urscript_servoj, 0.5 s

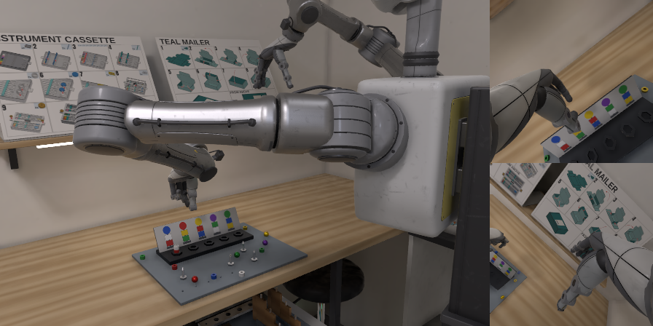R joints 102 65 -56 106 -95 97 -117, 544 -138 452, 0 0 -100, 100 0 0, 104, tips 9 -10 133, 25 112 135, 7 113 135, -11 113 131. L joints 78 63 -95 121 41 -47 81, 627 140 112, -3 -8 -100, -95 33 0, 12, tips 16 -31 123, 18 -71 124, 7 -47 80, -11 -44 71. Torso joints 747. Base. Camera -249 820 497, 67 -70 -23, -73 -69 -2
servoj([1.7752, 1.1339, -0.9775, 1.8519, -1.6613, 1.6867, -2.0371]) # right
rq_move(0) # right
set_thumb([0.009, -0.010, 0.133]) # right
set_index([0.025, 0.112, 0.135]) # right
set_middle([0.007, 0.113, 0.135]) # right
set_ring([-0.011, 0.113, 0.131]) # right
servoj([1.3693, 1.0975, -1.6650, 2.1171, 0.7080, -0.8264, 1.4137]) # left
rq_move(226) # left
set_thumb([0.016, -0.031, 0.123]) # left
set_index([0.018, -0.071, 0.124]) # left
set_middle([0.007, -0.047, 0.080]) # left
set_ring([-0.011, -0.044, 0.071]) # left
set_torso([0.747])
set_base([0.000, 0.000, 0.0000])

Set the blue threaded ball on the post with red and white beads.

servoj([1.7777, 1.1326, -0.9779, 1.8503, -1.6603, 1.6888, -2.0375]) # right
servoj([1.6355, 1.0679, -1.9541, 1.9093, 1.6107, -0.2922, 0.2622]) # left
set_index([0.018, -0.070, 0.123]) # left
set_middle([0.007, -0.047, 0.079]) # left
set_base([0.000, 0.000, 0.0006])
